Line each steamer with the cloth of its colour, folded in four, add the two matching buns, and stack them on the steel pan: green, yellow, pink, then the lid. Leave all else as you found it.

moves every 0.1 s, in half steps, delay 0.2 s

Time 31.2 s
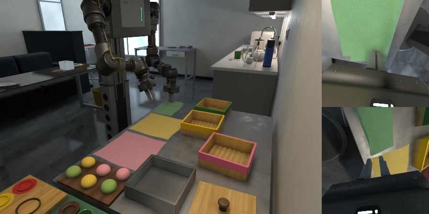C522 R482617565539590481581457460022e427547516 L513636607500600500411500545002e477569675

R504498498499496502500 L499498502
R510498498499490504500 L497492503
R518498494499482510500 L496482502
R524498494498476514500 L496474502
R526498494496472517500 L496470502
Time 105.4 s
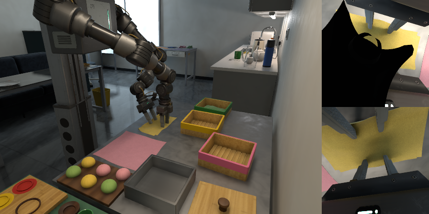C522 R501636515501600499547500588046e474529475 L484635523543587477453500412046e490552598

R500504500501500502490 L500504500501500502490
R499504498500500500490 L500504500500500500490
R499504498500500500490 L500504500500500500490
R499506498500500500490 L500506500500500500490
R500504500498500501490 L501504502501500502490
R500504500498500501490 L501504502501502502490
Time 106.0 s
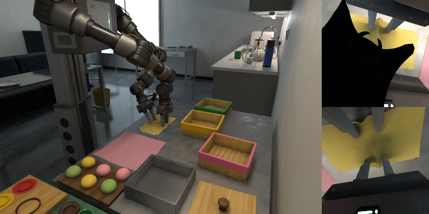C522 R501636515500600500547500588026e474529474 L484635523543587477453500412027e489552598

R500506500500500500491 L501506502500502500490
R499506498500500500491 L500506500500500500491
R499504498501500502495 L500506500501500502493
hold
hold
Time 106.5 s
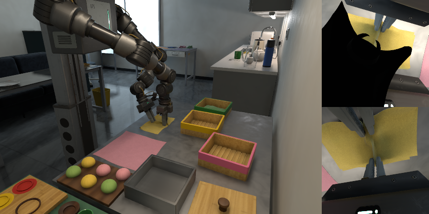C522 R501636515500600500547500588002e474529475 L485635523543587477453500412008e489552599

R499506498 L500504500
hold
L500506500500500500500
hold
hold
R499504498
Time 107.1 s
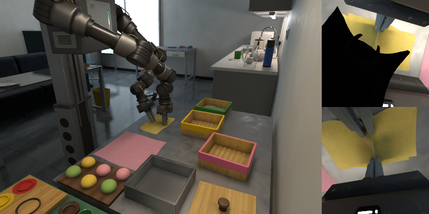C522 R501636515500600500547500588002e474529475 L485635523543587477453500412008e490552599

hold
R501506497 L501504502
hold
hold
R499504498 L500506500
hold
R499506498
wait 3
L500504500
hold
hold
R499504498 L500506500
hold
hold
R499506498
hold
hold
L500504500
hold
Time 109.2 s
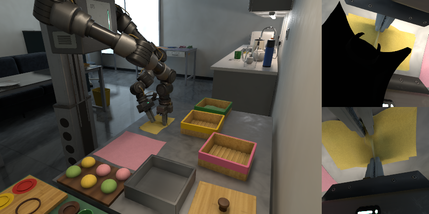C522 R501636515500600500547500588002e474529475 L485635523543587477453500412008e490552599

L500506500
R499504498
hold
hold
R499506498
hold
L500504500
hold
L500506500
hold
R499504498
hold
R501506497
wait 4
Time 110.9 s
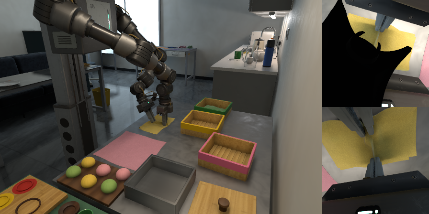C522 R501636515500600500547500588002e474529475 L485635523543587477453500412008e489552599

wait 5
R499504498 L501504502
R501500497 L501500502
R501496497e499506494 L500496500
R501484497e502502486 L502486499
R504474498 L504474498
R505466497 L504466498500500500495
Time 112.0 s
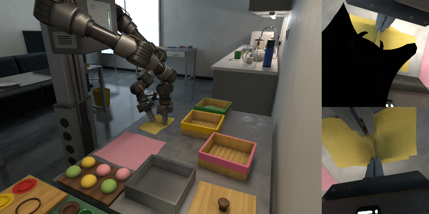C522 R501635515500600500547500588002e474529473 L485633523542587477453499412006e489553600

R504462498 L504462498
R505460497 L505460497
R507460496 L504460495
R507460496 L503460496
R505460497 L503462496
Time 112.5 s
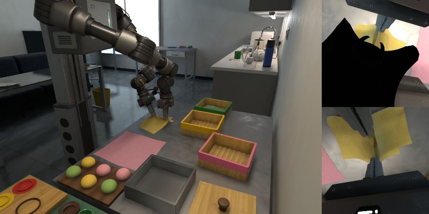C522 R503624514500600500547500588002e477523469 L486623522542588476453499412002e482558605

R505460497 L504460495
R505460497 L504460495
R505460497 L505460497e386560467
R504462495e511468492 L505458497
R505460497e511462492 L505460497
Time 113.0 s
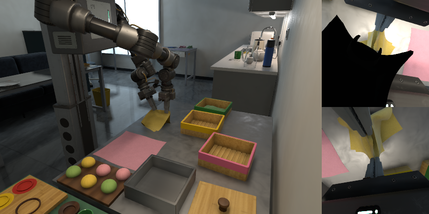C522 R504613513500600500547500588002e480517465 L488611522542588476452499412002e459572604

R504460498e509468491 L504460498
R504464498 L504462498
R505472497 L503468496
R504480498 L503478496
R504486498 L501486497
